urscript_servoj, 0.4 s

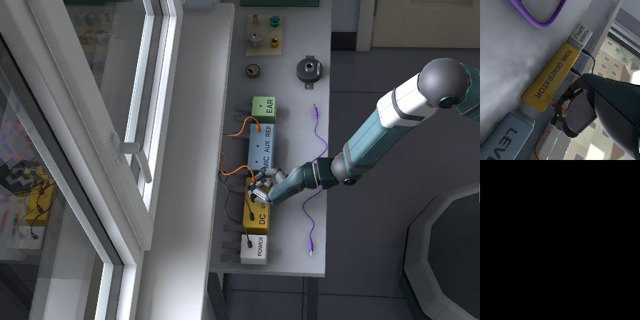R joints -18 41 115 -56 -83, 694 175 64, 92 -33 -21, 33 94 0, 0, tips 17 36 106, 19 53 107, 6 45 63. Torso joints 478. Camera 400 1032 1766, 17 -46 -87, -97 -22 -7
servoj([-0.3171, 0.7179, 2.0046, -0.9828, -1.4402])
rq_move(255)
set_thumb([0.017, 0.036, 0.106])
set_index([0.019, 0.053, 0.107])
set_middle([0.006, 0.045, 0.063])
set_torso([0.478])

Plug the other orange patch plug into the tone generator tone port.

servoj([-0.3148, 0.6864, 1.9951, -0.8485, -1.3631])
set_thumb([0.019, 0.049, 0.099])
set_index([0.022, 0.040, 0.099])
set_middle([0.006, 0.044, 0.064])
